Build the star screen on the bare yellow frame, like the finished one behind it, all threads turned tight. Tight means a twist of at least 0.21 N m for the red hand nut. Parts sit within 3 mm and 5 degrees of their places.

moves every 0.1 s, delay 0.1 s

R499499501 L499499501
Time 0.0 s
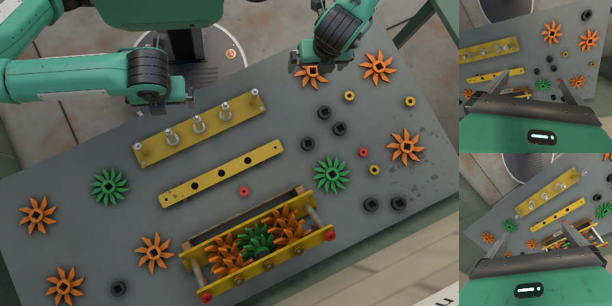C581 R474739316500600500600500506110e383699319 L563753344499600500600501507110e617708420

B500498505
B500493517
B501487534
R497499502 B502481549
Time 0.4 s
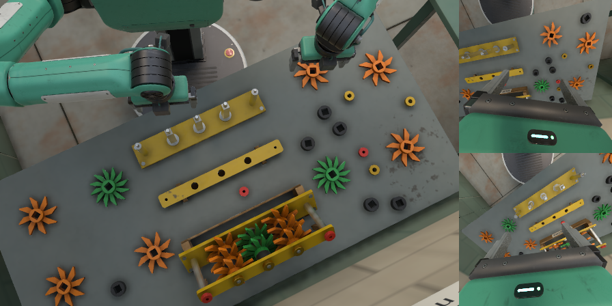C581 R477739316500600501599500511110e385699314 L565753348499600500599501512110e614707427

B502477560
B502474567
B503474569
B503475565
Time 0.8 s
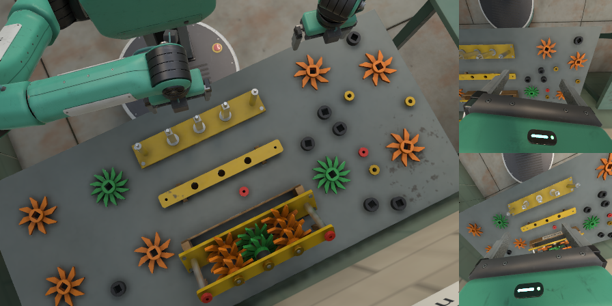C581 R485739318500600500596500527110e393699303 L566753364499600500596501528110e604707446

B502479556
B502484545
B501490529
B500495512
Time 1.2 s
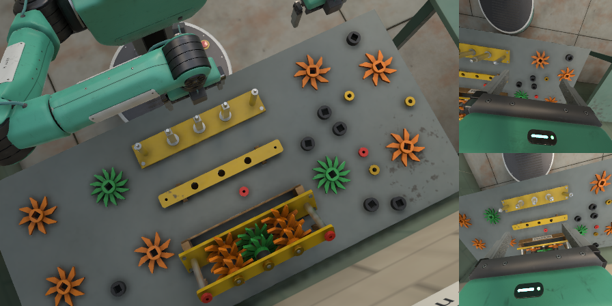C581 R492739321500600500591500542110e407700289 L565752380499600499591501542110e588707469

hold
hold
hold
hold
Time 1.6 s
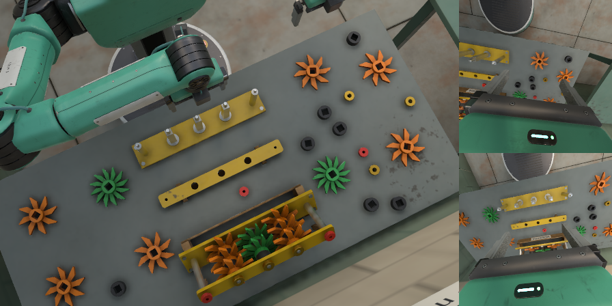C581 R493739321500600500590500543110e407700289 L565753380499600499590501543110e587707469

hold
hold
hold
hold
L500501498500501500500
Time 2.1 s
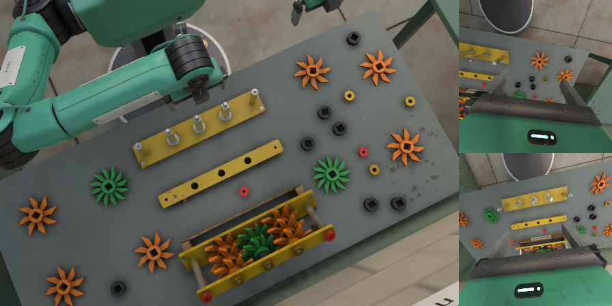C581 R493739321500600500590500543110e407700289 L565753380499600499590501543110e587707469

L502501498499502500500
L504502498498504501500e501506505
L507503498497506501500e501509507
L509504497496509501500e502512508
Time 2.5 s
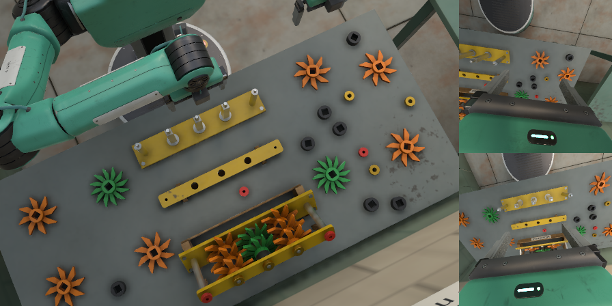C581 R493739321500600500590500543110e407700289 L567754380498600497593503538110e588710471

L511506496496511501500e503514508
L513507496495514501500e504518509
L514509495494516500500e505522510
L515510493492518500500e505524510
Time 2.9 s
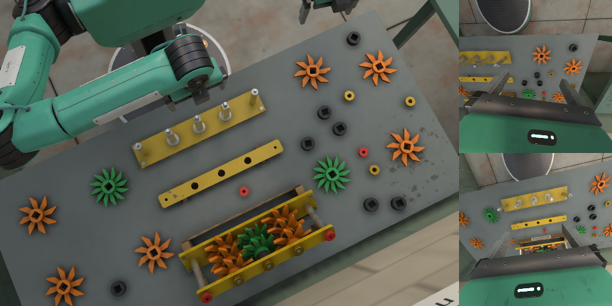C581 R493739321500600500590500543110e407700289 L572756379495599490597507521110e589715474

L516512491492520499500e506525508
L516514490492522498500e507527506
L516516487491525497500e508530504
L514516484490527496500e509532500
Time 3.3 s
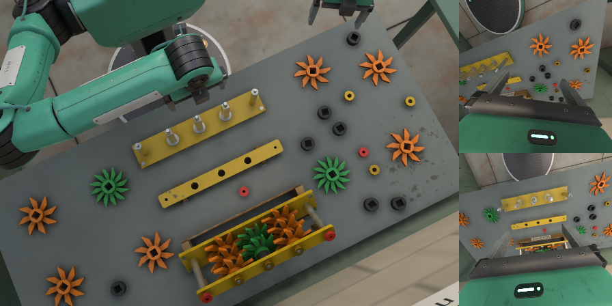C581 R493739321500600500590500543110e407700289 L580762375492597478599505485110e592729477

L512517481490529495500e510532496
L511519479490531493500e510531492
L509519475490532491500e511530489
L506519472490534490500e512528485
